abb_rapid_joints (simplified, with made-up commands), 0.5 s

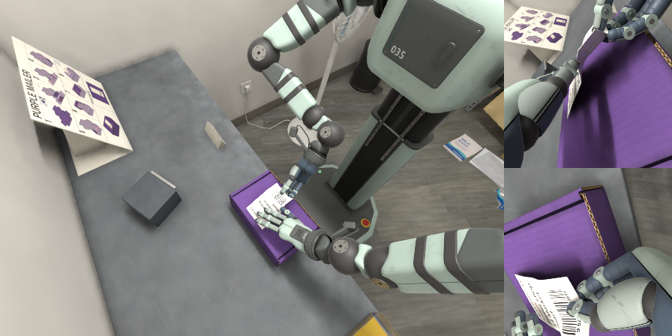R joints 54 22 64 113 -29 79 67, 423 4 888, 94 32 -12, -8 -14 -99, 0, tips 13 35 104, 17 44 105, 4 42 105, -11 39 102. L joints 96 25 20 92 -25 -5 -90, 475 98 856, 6 -17 -98, -35 92 -18, 25, tips 47 -87 62, 23 -121 81, 4 -129 86, -15 -121 82. Torso joints 831. Base. Camera 651 198 1510, -27 -42 -86, -85 53 0
T_ROB_R: MoveAbsJ [54.5,22.4,64.2,113.2,-28.9,78.8,66.9], v10, fine, tool0;
T_ROB_R: g_MoveTo 0.0;
T_ROB_R: Set_thumb [13.0,34.5,104.4];
T_ROB_R: Set_index [17.4,43.6,105.1];
T_ROB_R: Set_middle [4.0,42.3,105.5];
T_ROB_R: Set_ring [-10.8,39.4,101.8];
T_ROB_L: MoveAbsJ [96.0,25.0,19.8,92.3,-25.5,-4.7,-89.6], v10, fine, tool0;
T_ROB_L: g_MoveTo 25.2;
T_ROB_L: Set_thumb [46.5,-87.1,62.4];
T_ROB_L: Set_index [22.9,-120.9,81.3];
T_ROB_L: Set_middle [3.6,-128.9,85.7];
T_ROB_L: Set_ring [-14.9,-121.5,82.0];
Set_torso [830.5];
Set_base [0.0,0.0,0.0];

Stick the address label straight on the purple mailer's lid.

T_ROB_R: MoveAbsJ [53.8,22.4,64.5,112.4,-28.7,78.1,66.8], v10, fine, tool0;
T_ROB_R: Set_thumb [12.3,45.8,100.3];
T_ROB_R: Set_index [16.9,36.8,102.4];
T_ROB_R: Set_middle [4.1,39.0,104.0];
T_ROB_R: Set_ring [-9.9,38.4,101.2];
T_ROB_L: MoveAbsJ [90.6,22.9,20.7,88.2,-26.7,-3.5,-90.0], v60, fine, tool0;
T_ROB_L: g_MoveTo 24.7;
T_ROB_L: Set_thumb [46.5,-88.1,62.4];
T_ROB_L: Set_index [22.8,-120.3,81.9];
T_ROB_L: Set_middle [3.5,-128.6,86.0];
Set_base [-0.1,0.0,0.0];
